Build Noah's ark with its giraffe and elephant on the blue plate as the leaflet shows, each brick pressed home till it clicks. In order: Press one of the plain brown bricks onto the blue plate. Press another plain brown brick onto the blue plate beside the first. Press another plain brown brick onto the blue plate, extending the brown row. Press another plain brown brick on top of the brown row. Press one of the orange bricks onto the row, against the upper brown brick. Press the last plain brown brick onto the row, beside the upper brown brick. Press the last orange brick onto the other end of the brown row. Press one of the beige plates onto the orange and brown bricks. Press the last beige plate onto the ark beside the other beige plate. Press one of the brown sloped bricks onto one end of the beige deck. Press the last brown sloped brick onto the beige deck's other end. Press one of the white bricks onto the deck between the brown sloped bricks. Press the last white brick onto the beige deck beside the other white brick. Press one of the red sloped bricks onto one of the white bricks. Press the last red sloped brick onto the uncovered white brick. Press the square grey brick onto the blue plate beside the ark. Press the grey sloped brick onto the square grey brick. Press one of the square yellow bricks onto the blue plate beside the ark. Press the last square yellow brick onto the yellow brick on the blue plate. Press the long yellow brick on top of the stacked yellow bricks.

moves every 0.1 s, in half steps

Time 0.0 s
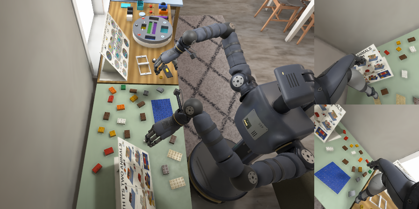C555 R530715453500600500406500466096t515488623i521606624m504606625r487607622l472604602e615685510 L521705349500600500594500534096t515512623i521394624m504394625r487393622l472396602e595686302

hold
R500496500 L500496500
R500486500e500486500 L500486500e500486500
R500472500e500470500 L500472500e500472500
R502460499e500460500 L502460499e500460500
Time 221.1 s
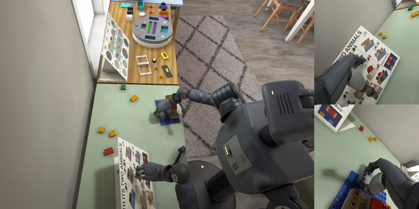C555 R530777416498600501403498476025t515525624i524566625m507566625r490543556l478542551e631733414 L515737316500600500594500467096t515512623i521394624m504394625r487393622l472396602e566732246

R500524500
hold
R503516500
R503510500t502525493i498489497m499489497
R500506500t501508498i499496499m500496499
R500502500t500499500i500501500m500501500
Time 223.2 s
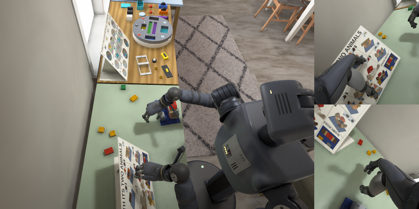C555 R513761399499600500404499471043t515518624i524576625m506576625r490541566l479540559e609741420 L514737316500600500594500467096t515512623i521394624m504394625r487393622l472396602e566732246

R414498437499494498500e387528489
R407498448500494500500e387518489 L500500500
R401500461500492500500e389510487
R397500472500492500500
R393500483498494501500
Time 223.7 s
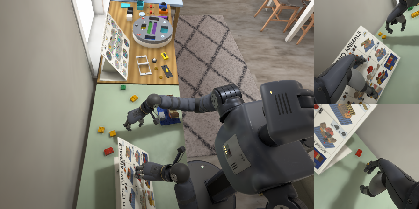C555 R490761386501600501406501465043t515518624i524576625m506576625r490541566l479539560e578745417 L514737316500600500594500467096t515512623i521394624m504394625r487393622l472396602e566732246

R394502493498494501500
R397510499498494501500
R403522501498494501500
R423536500
R446546502500498503500
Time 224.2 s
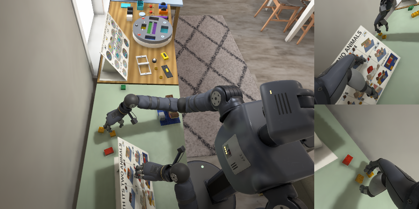C555 R462766385501600500408501460043t515518624i524576625m506576625r490541566l479539560e556741413 L514737316500600500594500467096t515512623i521394624m504394625r487393622l472396602e566732246

R472544501
R490536501
R500520500
hold
hold
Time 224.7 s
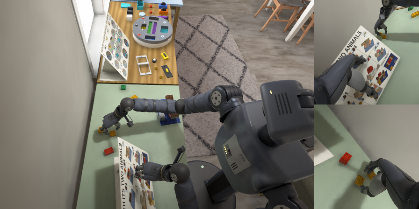C555 R458773385500600500408500460043t515518624i524576625m506576625r490541566l479539560e555741411 L514737316500600500594500467096t515512623i521394624m504394625r487393622l472396602e566732246

R500502500
hold
R500506500
R500518500
R500528500502502499500
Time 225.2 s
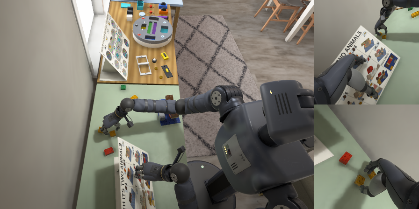C555 R458775385500600500408500460043t515518624i524576625m506576625r490541566l479539560e555742410 L514737316500600500594500467096t515512623i521394624m504394625r487393622l472396602e566732246

R499532498
R499528498
R500522500
R501514502t500504500i500496500m500496500
R500508500
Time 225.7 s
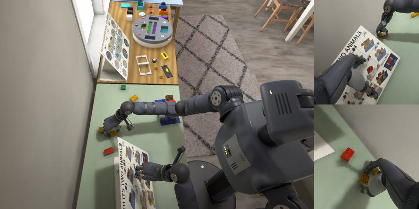C555 R457781385501600501408501461043t515518624i524576625m506576625r490541566l479539560e556743409 L514737316500600500594500467096t515512623i521394624m504394625r487393622l472396602e566732246

Rt500504500i500496500m500496500
Rt500504500i500496500m500496500
R500500500i500496500m500496500
Rt500503500i500496500m500496500
Rt500503500i500496500m500496500
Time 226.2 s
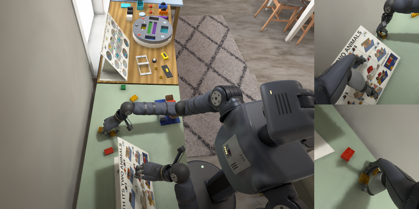C555 R457782385500600500408500461029t515524624i524568625m506568625r490541566l479539560e556743409 L514737316500600500594500467096t515512623i521394624m504394625r487393622l472396602e566732246

Rt500499500i500496500m500496500
Rt501505499i499498499m500498499r500500499l500500499
Rt501513497i499496499m500496498r500500497l501500497
Rt502520495i499494498m500494497
R507490505i499493498r500500497l501501497
R519472516i499491498m499492498r500500497l501500497
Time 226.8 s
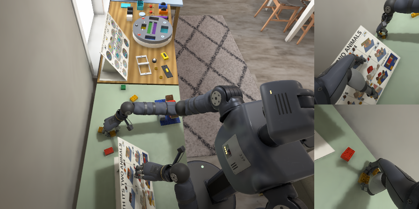C555 R458782385500600500408501461027t515526624i524567625m507568625r490541564l479539557e556743410 L514737316500600500594500467096t515512623i521394624m504394625r487393622l472396602e566732246

R536460532498490501500e527496532
R559464550499476498500r500500497l500500498
R573472564500462500500m500492497r500500497l500500498
R576480567500452500500
R576486567499446498500r500501497l500501498
